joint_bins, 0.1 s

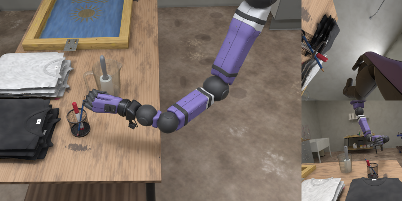R joints -16 20 79 64 0 -85, 587 -134 1073, 10 -99 -8, 97 8 22, 10, tips 17 27 104, 17 69 106, 6 36 87, -8 31 78, -18 32 70. Torso joints 364. Base. Camera 723 707 1879, -28 -64 -72, -90 43 -3

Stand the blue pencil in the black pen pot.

125 123 140 131 126 122 28 128 128 128 128 128 128 128 128 128 128 128 128 128 128 128 128 128 128 128
